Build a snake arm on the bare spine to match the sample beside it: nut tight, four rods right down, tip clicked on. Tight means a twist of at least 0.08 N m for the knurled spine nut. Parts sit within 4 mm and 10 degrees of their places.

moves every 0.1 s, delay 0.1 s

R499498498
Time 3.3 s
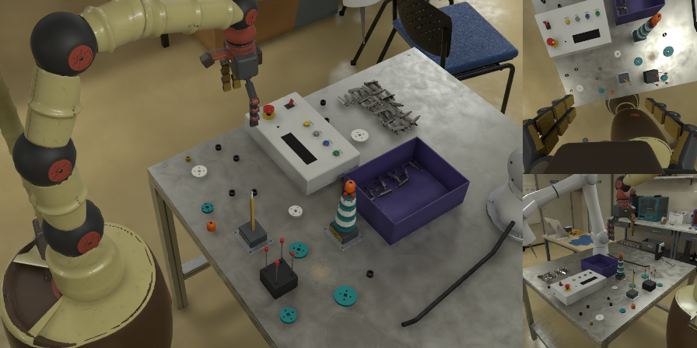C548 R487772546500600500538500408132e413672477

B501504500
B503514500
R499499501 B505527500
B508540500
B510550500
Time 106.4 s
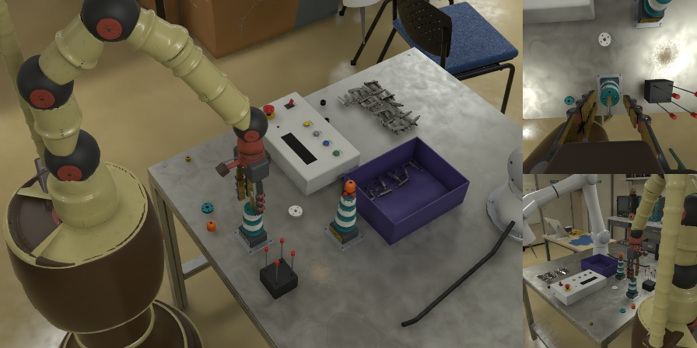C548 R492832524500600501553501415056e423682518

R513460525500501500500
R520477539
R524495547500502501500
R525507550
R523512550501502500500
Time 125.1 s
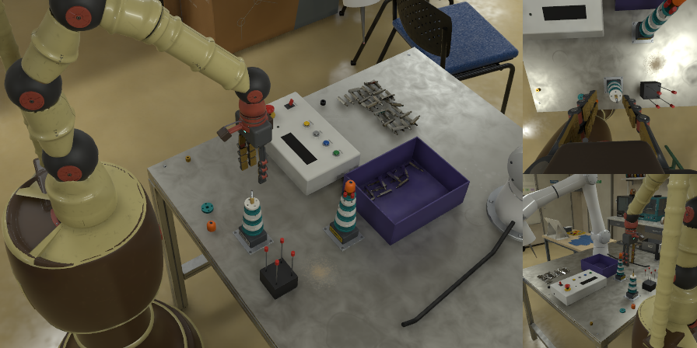C548 R495810533500600500554500416052e413677519

R520512550
R519512550502499498500
R518512550
R519512549503499498500
R520512549
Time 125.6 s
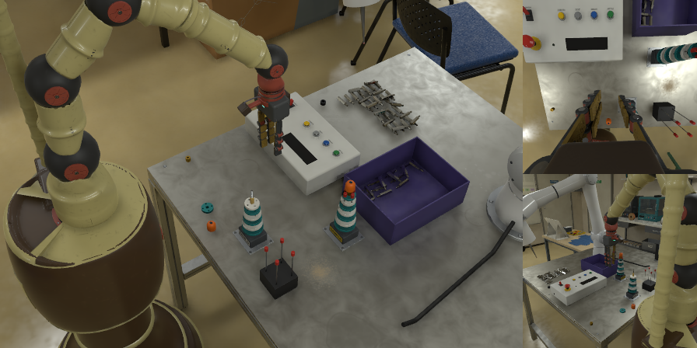C548 R507816560502600500556499417036e427683530

R520513550502499499500
R520513550502498498500
R521512550
R520511549502499498500
R520512549
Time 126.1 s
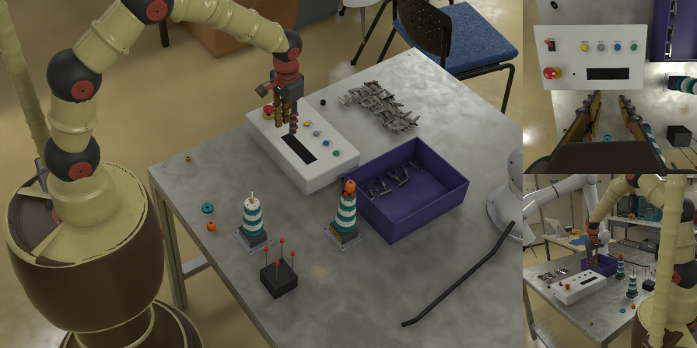C548 R518824587503600502557500418036e440692544

R520513549502499498500
R521512549
R520512548502499498500
R520512549
R520512549502499498500
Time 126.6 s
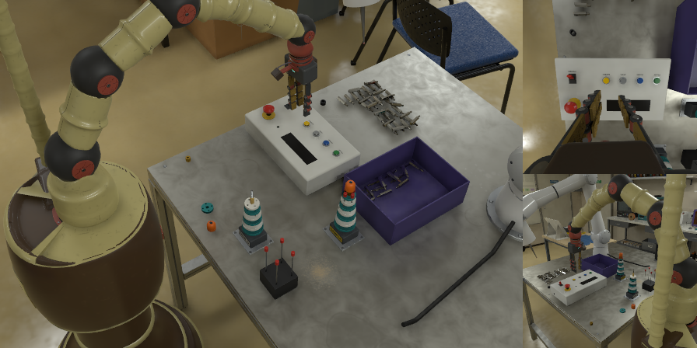C548 R529831613505600503558499419036e451706559

R520512549502499498500
R520513549502499498500
R521513549502499498500
R520512548502498498500
R520513547
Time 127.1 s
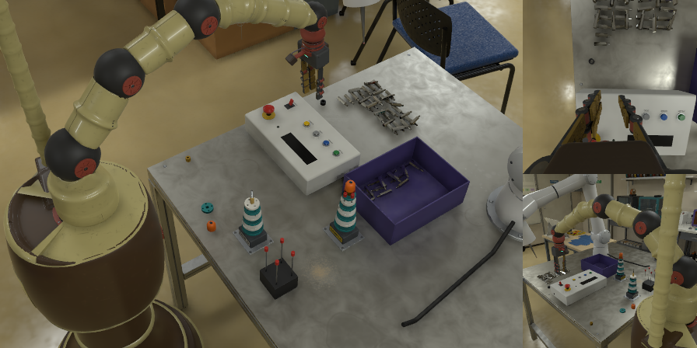C548 R540838640507600504560499420036e460726575

R518518543502499498500
R515526537
R511536525
R506545514502500498500
R502543505
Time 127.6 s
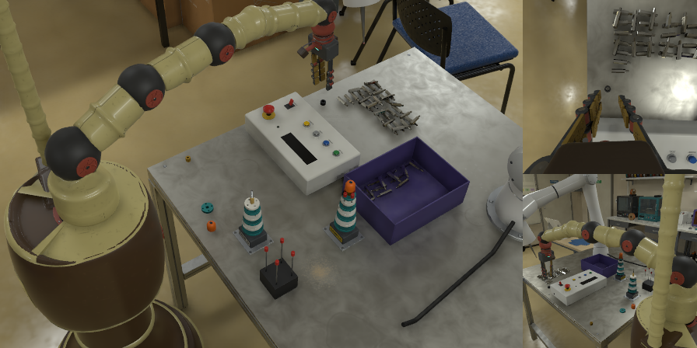C548 R550851661508600505561499421036e468758588

R499532501
R499517498
R498505497
Re502522501
hold
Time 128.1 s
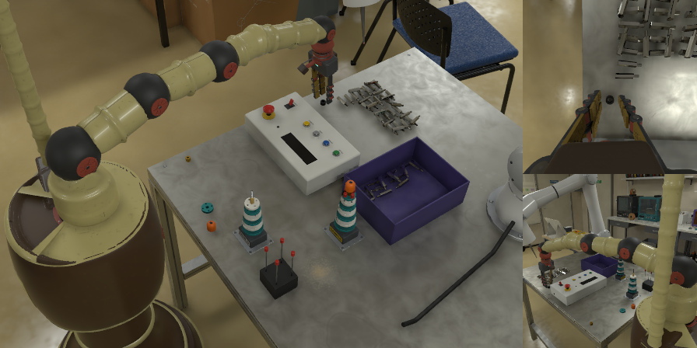C548 R551866663509599506561500421036e468770589

hold
hold
hold
hold
R496497495
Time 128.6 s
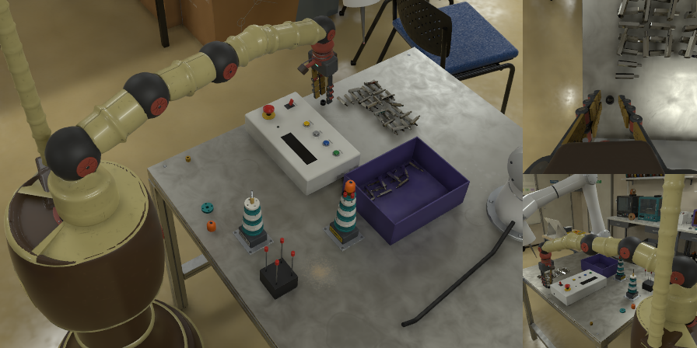C548 R551866663509599507561500421036e468771589

hold
hold
hold
hold
R498501497
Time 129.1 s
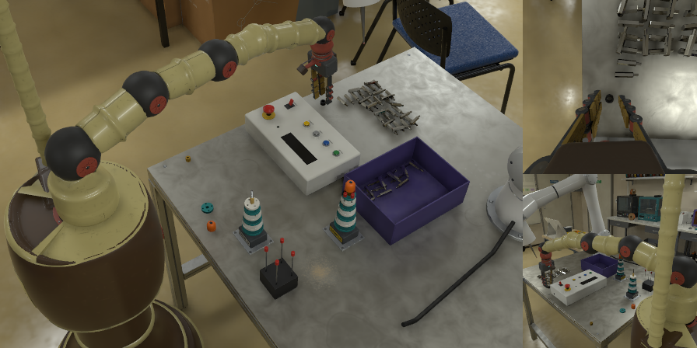C548 R550866663509599507561500421036e468769589

R498505498500499500477
R498507498
R498506498
R498502497
hold
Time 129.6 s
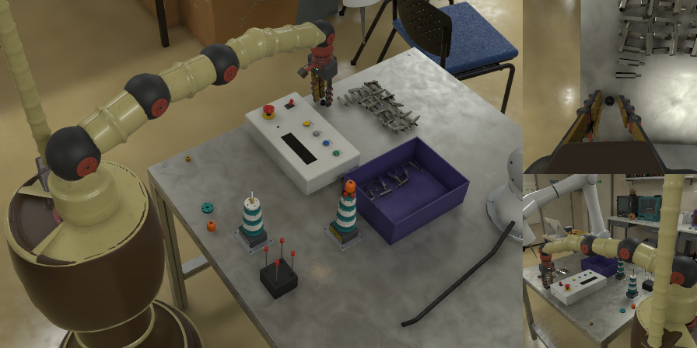C548 R551870663509599506561500421030e468773589

hold
hold
hold
hold
R497481496500501500500
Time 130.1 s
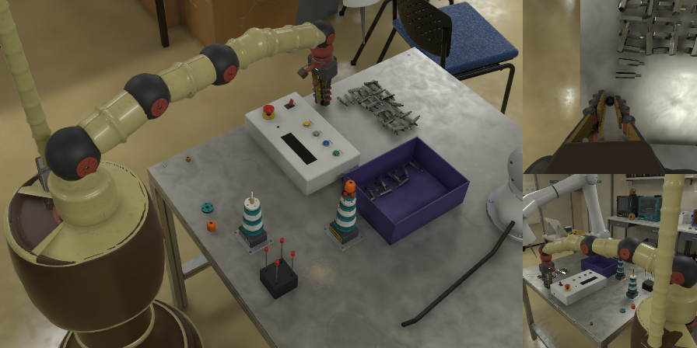C548 R551870663509599506561500421018e469773589

R496464494
R494449488501502500500
R490449479500503501500
R487451470500503500500
R484458463499503501500
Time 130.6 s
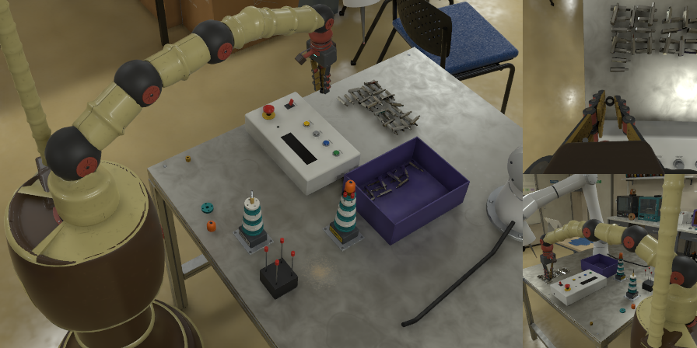C548 R548850658510599507559500419018e466752586

R481466456499503501500
R480473452499503501500
R479480450
R479483448499502501500
R479486447499503501500
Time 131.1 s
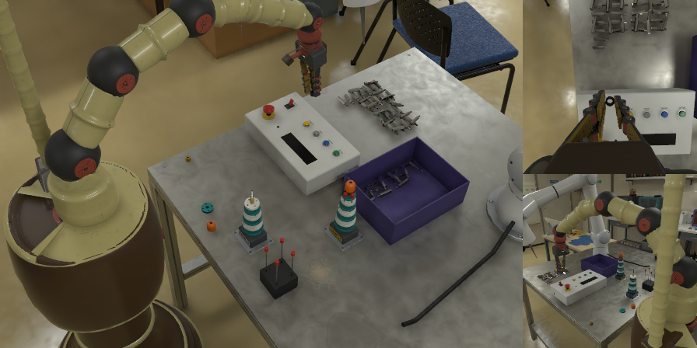C548 R538835634511599507555500416018e457721571

R478487447499503501500
R478488447499502501500
R478487447499502501500
R479487447499503501500
R479488448499503501500
